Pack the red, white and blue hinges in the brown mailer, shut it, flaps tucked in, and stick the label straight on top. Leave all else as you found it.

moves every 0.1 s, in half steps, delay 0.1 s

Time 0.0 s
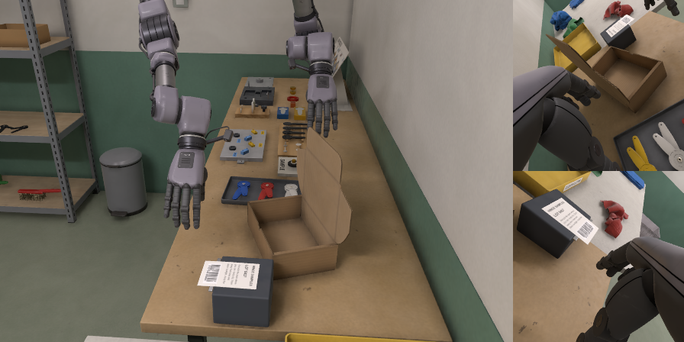C526 R465633465500600500492500400096t515488623i526605624m505606625r484606622l460602603e434551558 L539607533500600500508500600096t515512623i526395624m505394625r484394622l460398603e547568637

hold
R497500499
R491502496496502500500
R477504491488506502500
R460508489481510503500
R443508487473512505500
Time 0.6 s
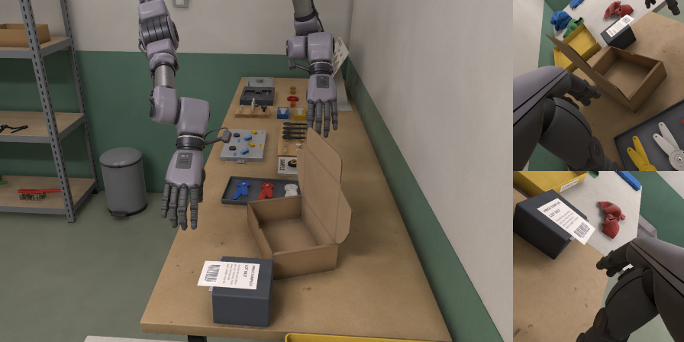C526 R463633464499600496490496401096t515488623i526605624m505606625r484606622l460602603e434553559 L539607533500600500508500600096t515512623i526395624m505394625r484394622l460398603e547568637

R427506486466514504500
R420502490460512505500
R410496497454510506500
R410486509449504506500
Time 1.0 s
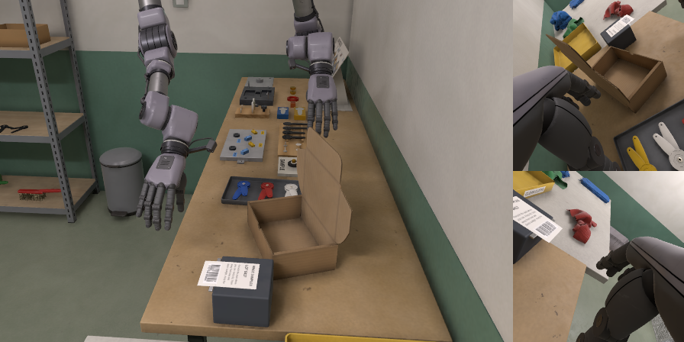C526 R449634460496597474482474405096t515488623i526605624m505606625r484606622l460602603e430560567 L539607533500600500508500600096t515512623i526395624m505394625r484394622l460398603e547568637

R412478526447496507500
R420470546450486508500
R434466564455476508500
R450464585461468507500e472538619
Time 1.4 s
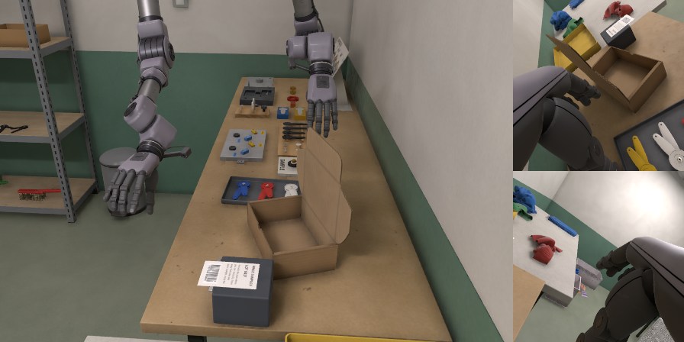C526 R434631462493584446484446418096t515488623i526605624m505606625r484606622l460602603e425570584 L539607533500600500508500600096t515512623i526395624m505394625r484394622l460398603e547568637

R465466606472458508500e474530627
R482472625487452509500
R490480641499448512500
R496490651513450511500
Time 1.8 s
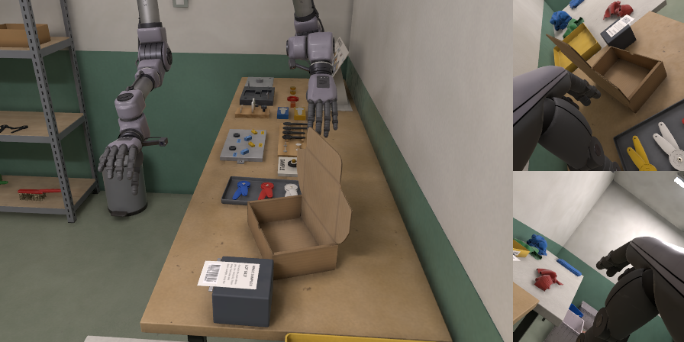C526 R424623483508568428510427432096t515488623i526605624m505606625r484606622l460602603e418577609 L539607533500600500508500600096t515512623i526395624m505394625r484394622l460398603e547568637

R494496661524452512500
R489498664537460515500
R482498663543468518500
R475494660549474520500
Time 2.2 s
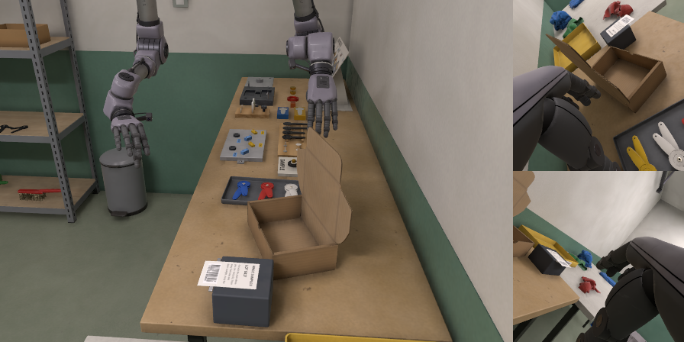C526 R423622515523580444539440430096t515488623i526605624m505606625r484606622l460602603e411575635 L539607533500600500508500600096t515512623i526395624m505394625r484394622l460398603e547568637

R469488647547484521500
R463480632544492520500
R462476617541498519500
R462474599537502519500
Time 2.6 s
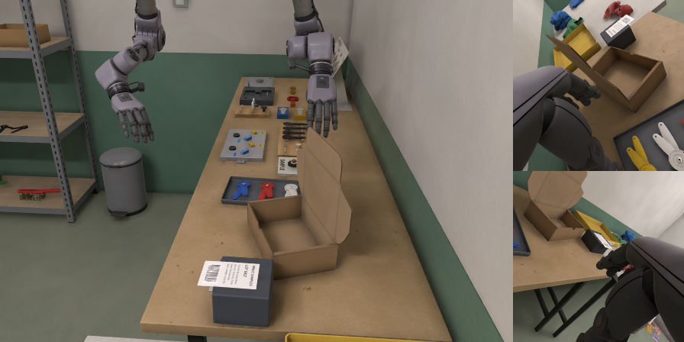C526 R416620547515596475555471421096t515488623i526605624m505606625r484606622l460602603e406567655 L539607533500600500508500600096t515512623i526395624m505394625r484394622l460398603e547568637

R467474580530504518500
R476478562524504515500
R483484541516504510500
R489490522
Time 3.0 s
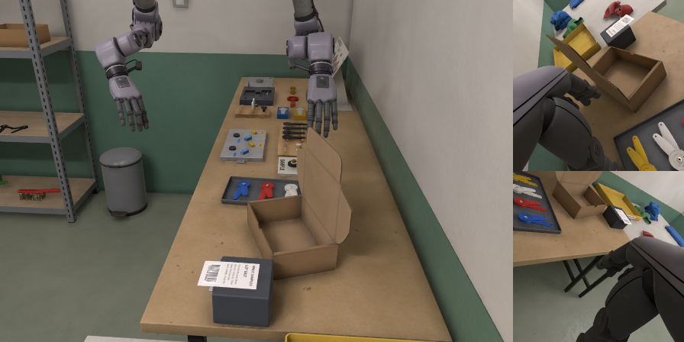C526 R408615565503600496555495417096t515488623i526605624m505606625r484606622l460602603e402560665 L539607533500600500508500600096t515512623i526395624m505394625r484394622l460398603e547568637

R494494510504502503500
hold
hold
hold
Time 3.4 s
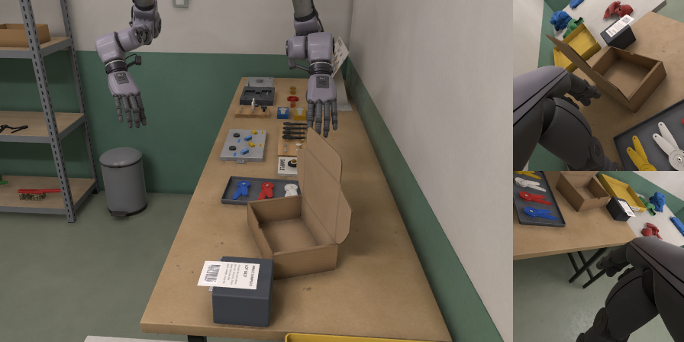C526 R406614568500600500554500416096t515488623i526605624m505606625r484606622l460602603e401559667 L539607533500600500508500600096t515512623i526395624m505394625r484394622l460398603e547568637

hold
Lr500502500
Lr502520501l502508504
Lr504552487l508536505
Lr505562457l512560485
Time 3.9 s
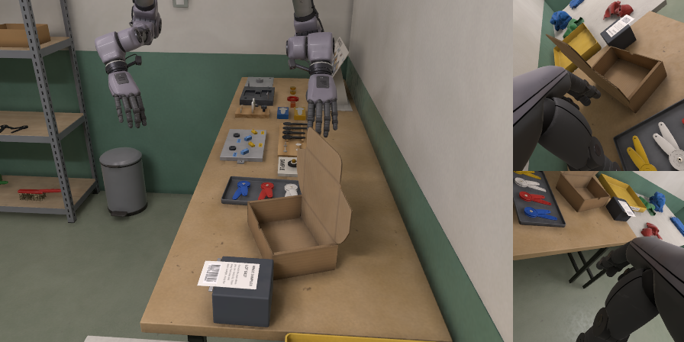C526 R407614568500600500554500416096t515488623i526605624m505606625r484606622l460602603e401559667 L539607533500600500508500600096t515512623i526395624m505394625r484399622l461399604e547568637

Lr503543447l511554458
Lr501515459l505528454
Ll501506472
Lr500500494l500499490
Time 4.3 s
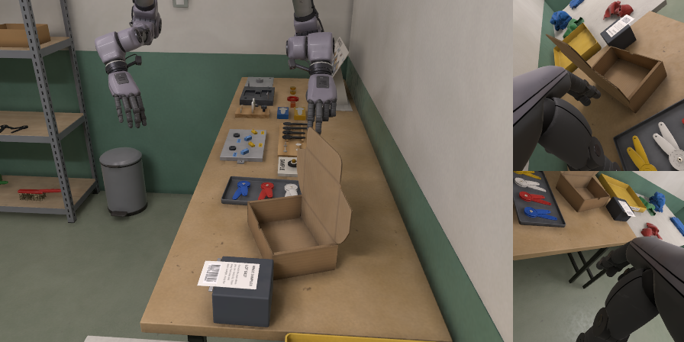C526 R407614568500600500554500416096t515488623i526605624m505606625r484606622l460602603e401559667 L539607533500600500508500600096t515512623i526395624m505394625r489460572l473464571e547568637

Ll500499496
Rr500499500
Rr502480501l502492504
Rr504448487l508464505
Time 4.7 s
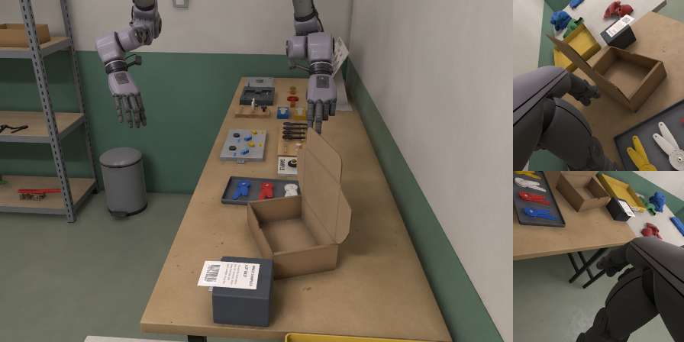C526 R407614568500600500554500416096t515488623i526605624m505606625r484605622l460602603e401559667 L539607533500600500508500600096t515512623i526395624m505394625r489460566l473462560e547568637

Rr505437457l512440485
Rr503457447l511446458
Rr501485459l505472454
Rl501494472
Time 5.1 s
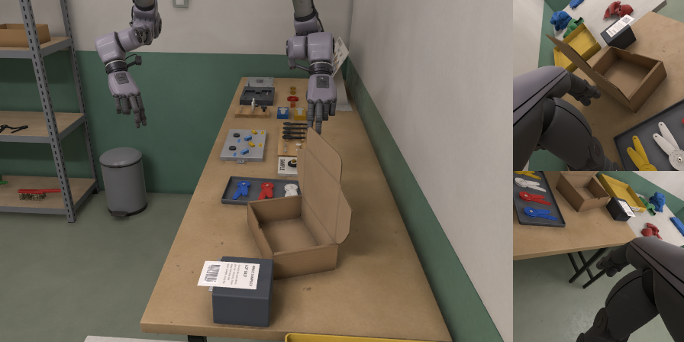C526 R407614568500600500554500416096t515488623i526605624m505606625r489541584l473542590e401559667 L539607533500600500508500600096t515512623i526395624m505394625r489460566l473462560e547568637

Rr500500494l500501490
Rl500501496 L500498500
R500490500e497490499 L500490500e500490500
R500474500e497474499 L500474500e500474500
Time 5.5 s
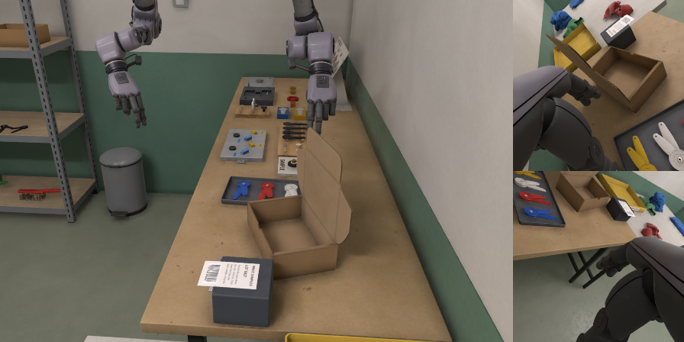C526 R407614568500600500554500416096t515488623i526605624m505606625r489540566l473538561e401559667 L539607533500600500508500600096t515512623i526395624m505394625r489460566l473462560e547568637

R500462500e500462500 L500462500e500460500
R500462500e502460499 L500462500e500460500
R500474500e502472499 L500474500e498472501
hold
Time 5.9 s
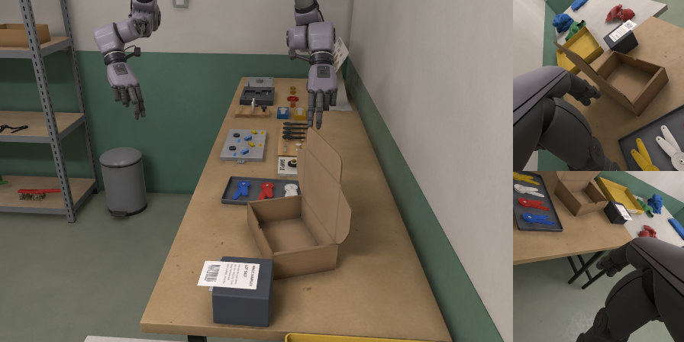C526 R407606568500600500554500416096t515488623i526605624m505606625r489540566l473538560e401553667 L539600533500600500508500600096t515512623i526395624m505394625r489460566l473462560e547561637

hold
hold
hold
hold
L488502502500516504500
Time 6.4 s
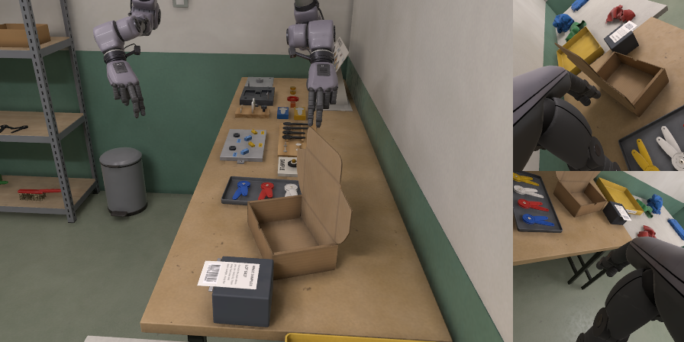C526 R407606568500600500554500416096t515488623i526605624m505606625r489540566l473538560e401551667 L539599533500600500508500600096t515512623i526395624m505394625r489460566l473462560e546560637

L474504507500530509500
L467504510501538511500
L465504511499538512500
L464500512498538513500
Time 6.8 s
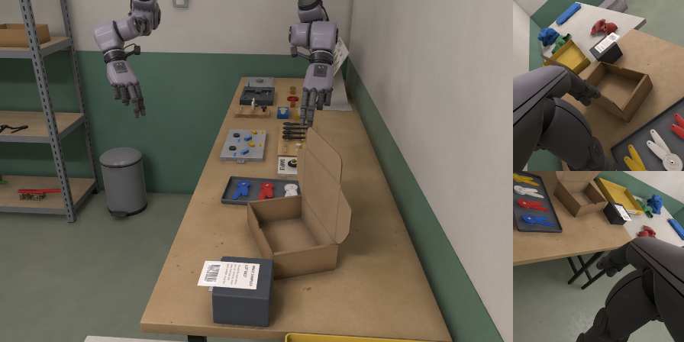C526 R407606568500600500554500416096t515488623i526605624m505606625r489540566l473538560e401551667 L535600534496600501525501597096t515512623i526395624m505394625r489460566l473462560e551558637

L465498516498538513500
L465496519496538513500
L463494519495538516500
L464490521495538516500
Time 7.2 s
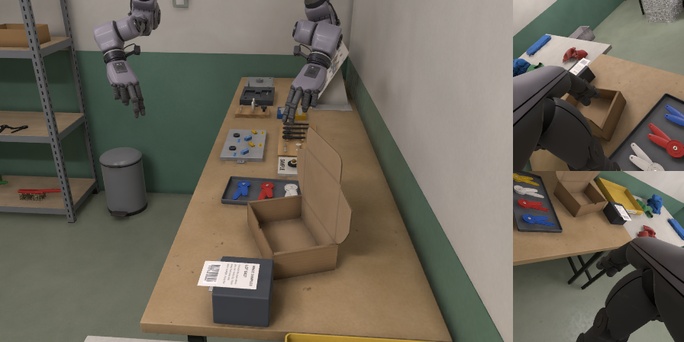C526 R407606568500600500554500416096t515488623i526605624m505606625r489540566l473538560e401551667 L527600537488599501550506587096t515512623i526395624m505394625r489460566l473462560e559556637

L463488524495536516500
L464484526494536519500
R500500500 L463482528492536520500
L466478529492534520500
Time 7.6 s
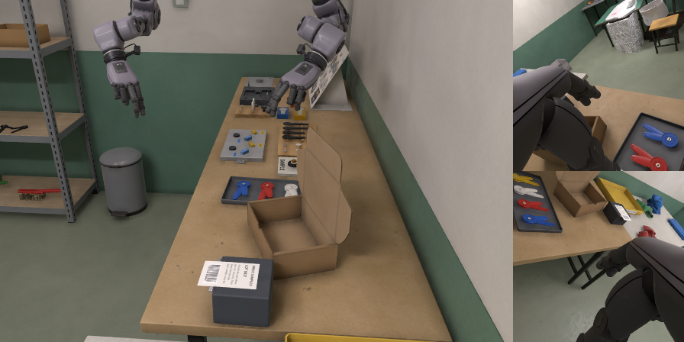C526 R406606568500600500554500416096t515488623i526605624m505606625r489540566l473538560e401551667 L519597542477597501569516570096t515512623i526395624m505394625r489460566l473462560e567552636

L465476532493532522500
L464472535492532524500
L465466536491530525500
L466462538489528526500
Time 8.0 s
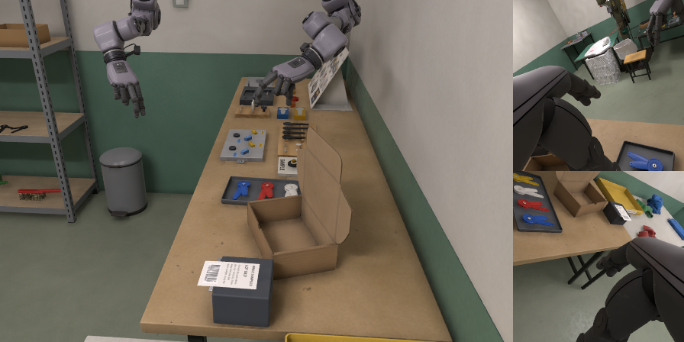C526 R407606568500600500554500416096t515488623i526605624m505606625r489540566l473538560e401551667 L511592548463593502580531551096t515512623i526395624m505394625r489460566l473462560e575546634

L468458537490528528500
L471460535492524527500
L477464530494520523500
L485476519497512515500
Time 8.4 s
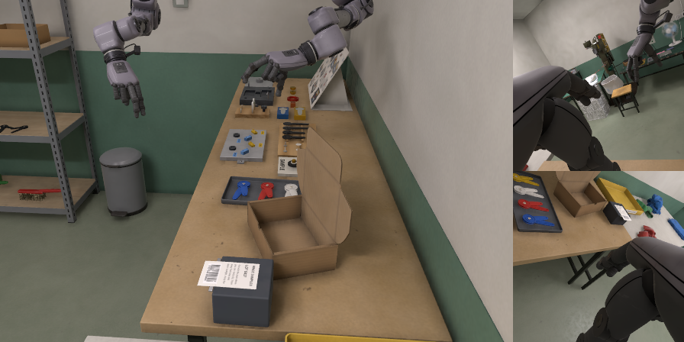C526 R407606568500600500554500416096t515488623i526605624m505606625r489540566l473538560e401551667 L504584555448585503581548533096t515512623i526395624m505394625r489460566l473462560e584540631

hold
hold
hold
hold
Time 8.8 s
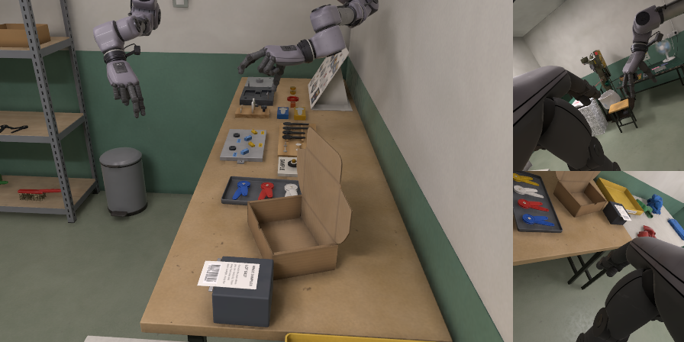C526 R407606568500600500554500416096t515488623i526605624m505606625r489540566l473538560e401551667 L502581558443582505579554528096t515512623i526395624m505394625r489460566l473462560e586538629

B500501505
B501502513
B501504524
B502506533
B502507542
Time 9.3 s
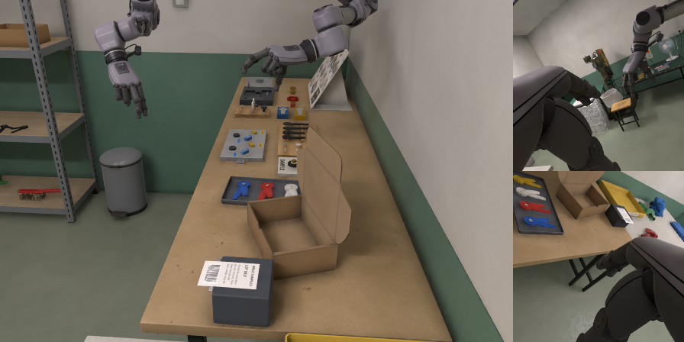C526 R409606566500600500557500418096t515488623i526605624m505606625r489540566l473538560e401551664 L504581558442582503578554530096t515512623i526395624m505394625r489460566l473462560e586538633

B502509551
B502510558
B503512566
B503512572
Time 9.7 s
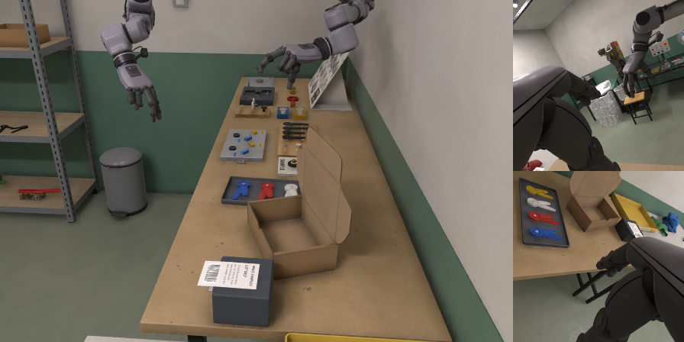C526 R421606557500600500567500426096t515488623i526605624m505606625r489540566l473538560e399551653 L516581563443582495573554541096t515512623i526395624m505394625r489460566l473462560e587538648

B503513579
B503514582
B503515583
B503515586
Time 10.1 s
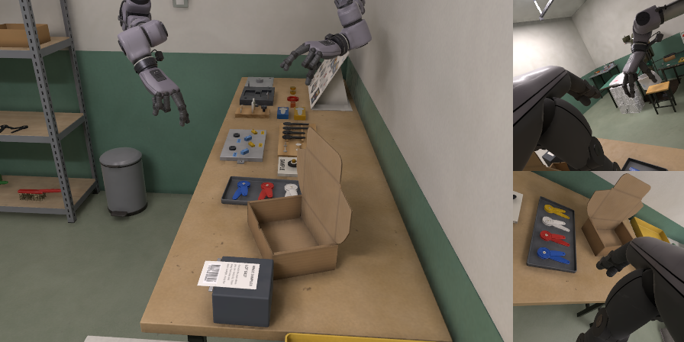C526 R441606547500600500582500442096t515488623i526605624m505606625r489540566l473538560e399551636 L533581573445582483563554556096t515512623i526395624m505394625r489460566l473462560e584538671

B503515588
B504515587
B504515583
B503514579
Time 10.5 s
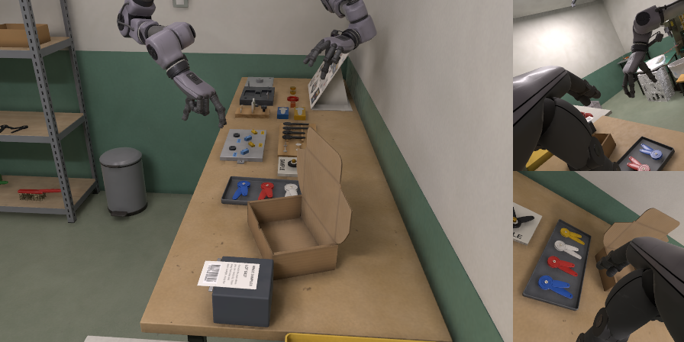C526 R466606540500600500593500464096t515488623i526605624m505606625r489540566l473538560e403551617 L549581589451582470547554570096t515512623i526395624m505394625r489460566l473462560e574538696

B502513576
B502512570
B503511566
B503510560
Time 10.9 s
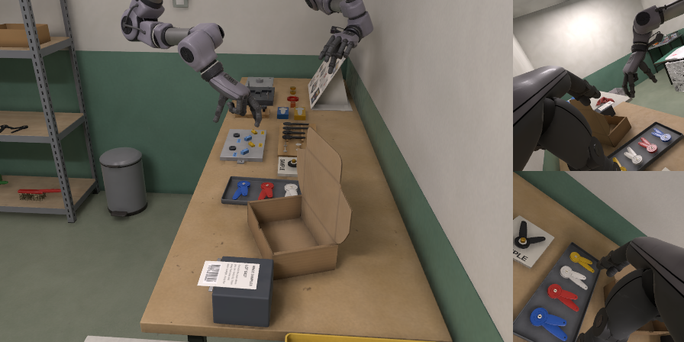C526 R489606540500600500599500485096t515488623i526605624m505606625r489540566l473538560e411551601 L559581605459582460531554578096t515512623i526395624m505394625r489460566l473462560e560538716

B502509551
B502507542
B502506532
B501504523
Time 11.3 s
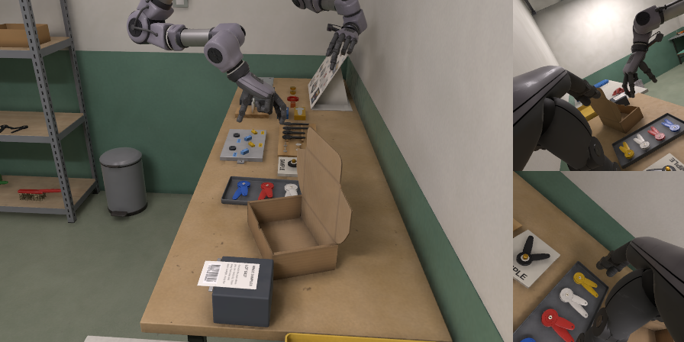C526 R504606543500600500600500500096t515488623i526605624m505606625r489540566l473538560e418551591 L564581618465582454519554582096t515512623i526395624m505394625r489460566l473462560e549538727

B500502513
hold
hold
hold
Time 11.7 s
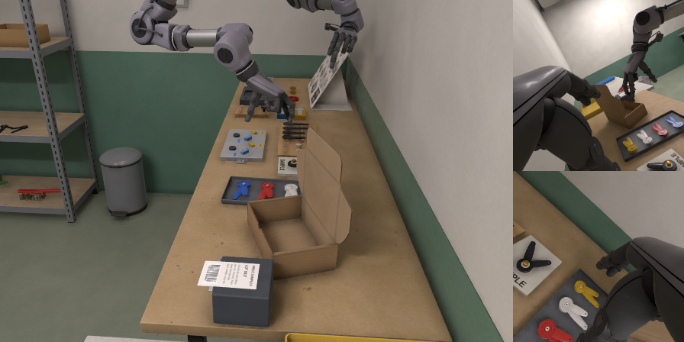C526 R509606544500600500600500505096t515488623i526605624m505606625r489540566l473538560e421551589 L565581622467582452515554583096t515512623i526395624m505394625r489460566l473462560e545538731

hold
R500534500t500501500i500499500m500499500
R499568498t500504501i500496501m500495500
R499598498t500508501i499492501m500492500
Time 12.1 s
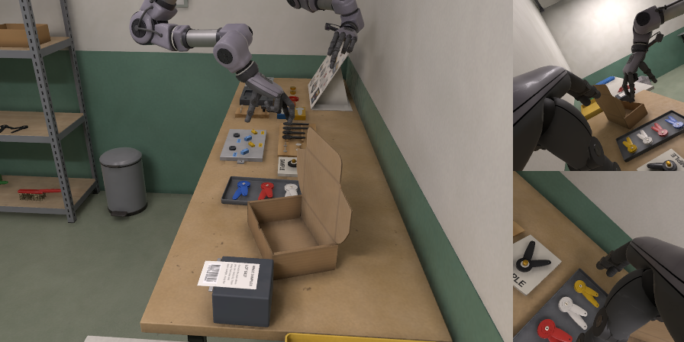C526 R509608544500600500600500505096t515488623i526605625m505606625r489540566l473538560e421552589 L565581621467582452515554583096t515512623i526395624m505394625r489460566l473462560e545538730

R499606498t500510501i499490501m500490500
R500614500t500511500i499490500m500489500
R498618501500502500500t500511500i499490500m500489500
R499610498t500511500i499490500m500489500
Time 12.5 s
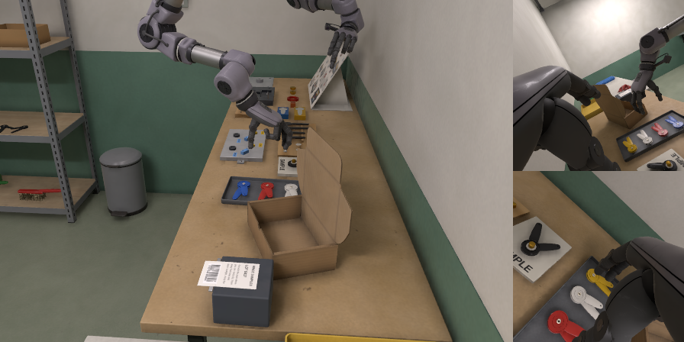C526 R509629544500600500600500505081t515499624i525594626m505595625r489540566l473538560e427555590 L565581622467582453515554583096t515512623i526395624m505394625r489460566l473462560e545538730

R499600498t500507500i499489500m500489500
R500578500t500506500i500496500m500495500
R500562500t500505500i500496500m500495500
R500534500m500498500
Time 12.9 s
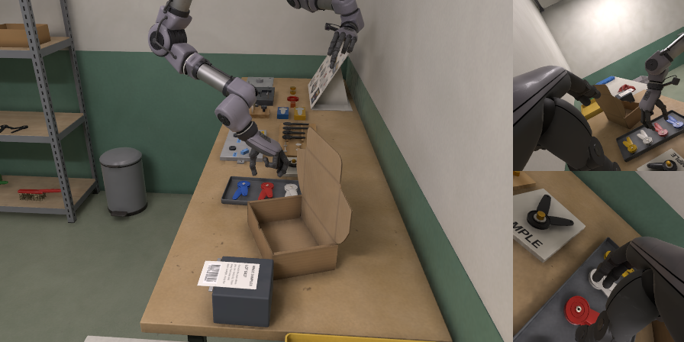C526 R509650544500600501600500504058t515509624i524582626m505583625r489540566l473538560e434560587 L565581622467582453515554583096t515512623i526395624m505394625r489460566l473462560e545538730

Rt500514499i499492499m500493499r500500498l500500498
Rt500501500i500499500m500499500r500501500l500500499
Ri500501500r500500501
R500502500t500499500i500499500m500499500r500500501l500500501
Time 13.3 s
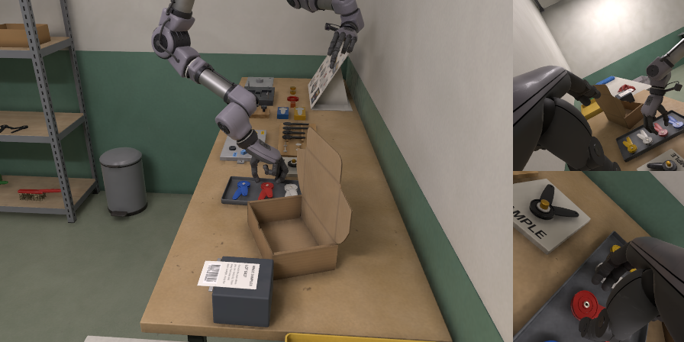C526 R509654544500600500600500504044t515519624i523577625m505578625r489540565l473538559e436561586 L565581622467582453515554583096t515512623i526395624m505394625r489460566l473462560e545538730

R501522502t500504500i500495500m500495500
R502538504
R503530501t500504500i500495500m500495500
R500512500t500504500i500495500m500495500
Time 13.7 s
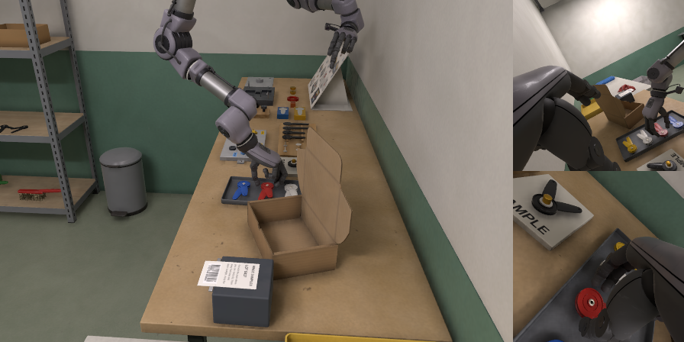C526 R509658544500600500600500504041t515519624i523575625m505575625r489540566l473538560e438562586 L565581622467582453515554583096t515512623i526395624m505394625r489460566l473462560e545538730

Ri500495500m500495500
Rm500495500
Rt500505500i499494500m500495500
R498506501t499500500i499494500m500500501
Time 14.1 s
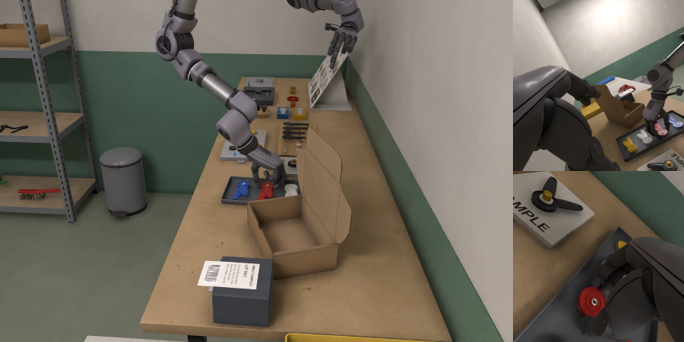C526 R509659544500600501600500504036t516519624i523572626m505570625r489540566l473538560e439562585 L565581622467582452515554583096t515512623i526395624m505394625r489460566l473462560e545538730

Ri499494500m500501500
hold
Rt500507499i500497499m500497499
R494504501t501512498i500495498m500494498r500500497l500500498
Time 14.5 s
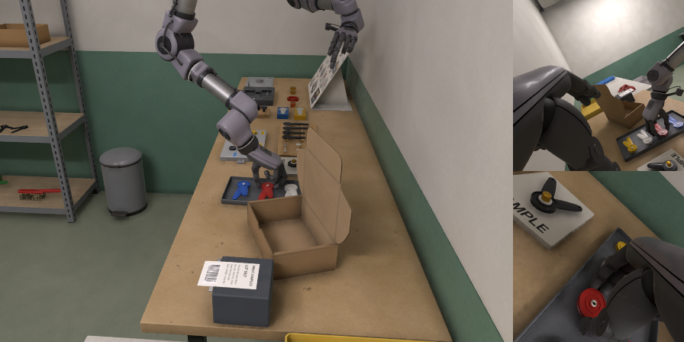C526 R510659544501600501600499504036t515518625i522569626m505569626r489540566l473538560e439562585 L565581622467582452515554583096t515512623i526395624m505394625r489460566l473462560e545538730

R494496501t501514498i500494498m500493498
R496470500t501512498r500500497l500500497
R500440500m500495499r500500497
R501412497l500500498
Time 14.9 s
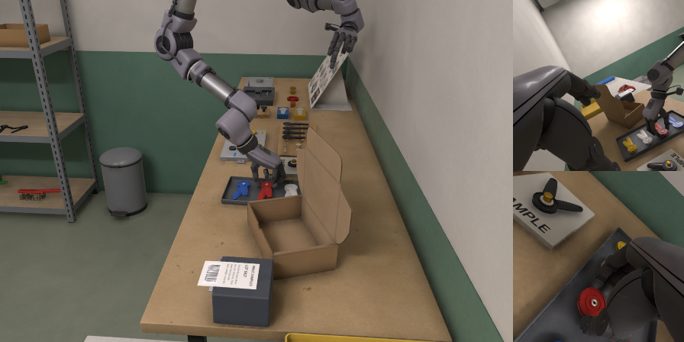C526 R509657544500600500600500504033t515520624i522569625m505568625r489540563l473538557e438561586 L565581622467582453515554583096t515512623i526395624m505394625r489460566l473462560e545538730

R502396495r500500497l500500498
R501394477500504500500
R501404454500508500500r500501497l500500498
R502432422500514500500
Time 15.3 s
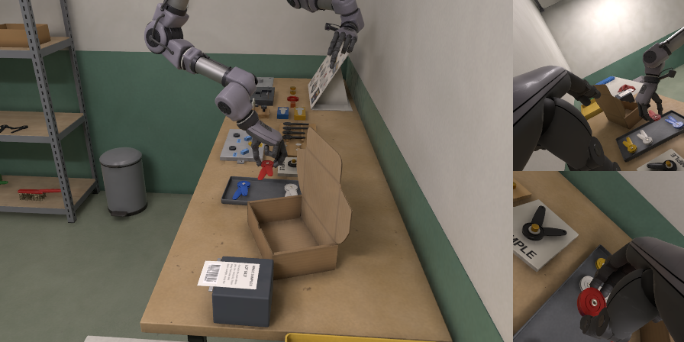C526 R509637542500600500600500503033t515520624i522569625m505568625r489540560l473538555e430557588 L565581622467582453515554583096t515512623i526395624m505394625r489460566l473462560e545538730

R506462400500518500500m500495498r500501498l500501498
R510480386500520500500
R512488385500522500500t502511498r500501498l500501498
R517492385499522498500
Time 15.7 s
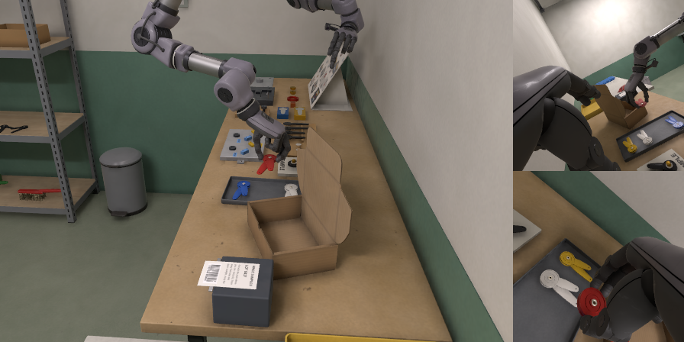C526 R510627524500600500600500492033t515520624i522569625m505568625r488541557l473539553e425556571 L565581622467582452515554583096t515512623i526395624m505394625r489460566l473462560e545538730

R519496391499520498500
R523498389498522501500r500501499l500501499
R526502389498522501500
R529506392498520501500
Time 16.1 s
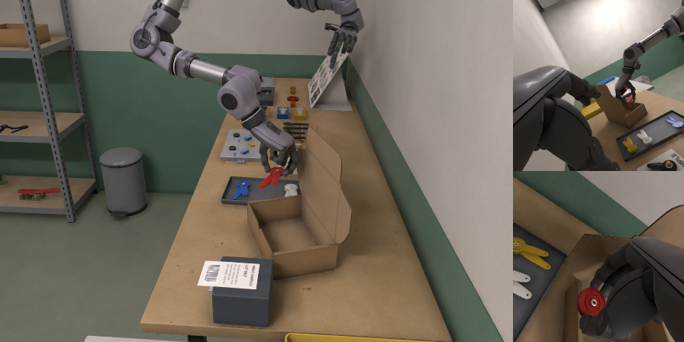C526 R514626504501600501598500478033t516520624i522569625m505567625r488542556l473539552e430557554 L565581622467582452515554583096t515512623i526395624m505394625r489460566l473462560e545538730

R533510390498520501500
R536512388498522501500
R538516396500522500500
R533532413498518501500
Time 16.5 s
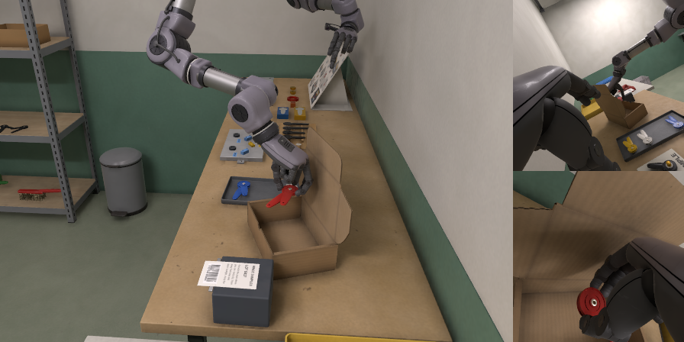C526 R522628478500600500593500462033t516520624i522569625m505567625r488543555l472540551e444559542 L565581622467582452515554583096t515512623i526395624m505394625r489460566l473462560e545538730

R527550432498514501500
R515558465
R507554487
R502536499
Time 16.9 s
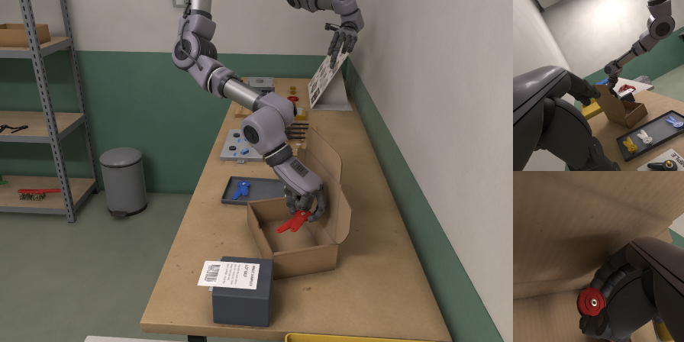C526 R527636464500600501588500453033t516520624i522569625m505567625r488543555l472540551e461560535 L565581622467582452515554583096t515512623i526395624m505394625r489460566l473462560e545538730

hold
hold
hold
R503528501
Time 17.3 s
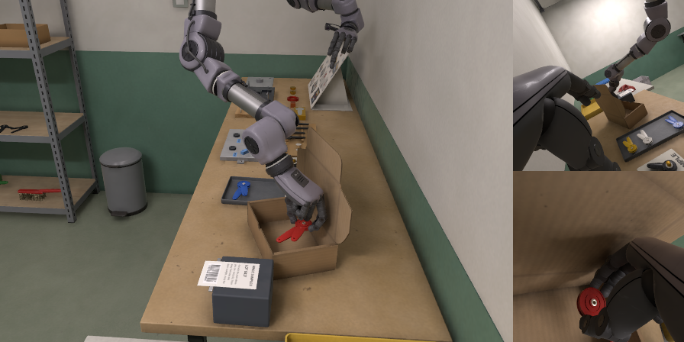C526 R528641463500600500588500453033t516520624i522569625m505567625r488543555l472540551e465560535 L565581622467582452515554583096t515512623i526395624m505394625r489460566l473462560e545538730

R504556500
R504572500t500511498
R502570499
R499558498
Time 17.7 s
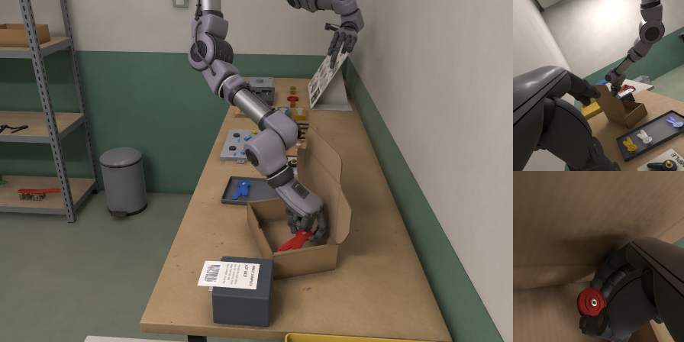C526 R528648464500600500588500453033t516520624i522569625m505567625r488543555l472540551e472560533 L565581622467582453515554583096t515512623i526395624m505394625r489460566l473462560e545538730

R500540500
R497522499
R500508500
hold
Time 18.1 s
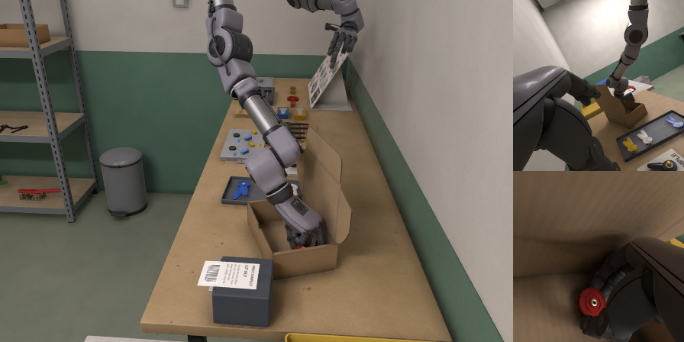C526 R528659463500600500588500453033t515520624i522569625m505567625r488543555l472540551e484555528 L565581622467582452515554583096t515512623i526395624m505394625r489460566l473462560e545538730

R500500500
Rt501508499i500496499m500496499
Rt500503500i500498500m500499500
R500498500t500499500i500501500m500501500
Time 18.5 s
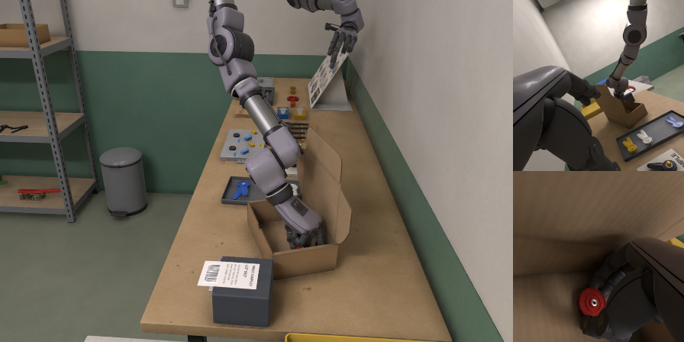C526 R528659463500600500588500453033t515520624i522569625m505568625r488543555l472540551e484555527 L565581622467582453515554583096t515512623i526395624m505394625r489460566l473462560e545538730

R500496500
R500492500t500499500i500501500m500501500
R500470500i500501500m500501500
R500442500t500497500i500503500m500503500
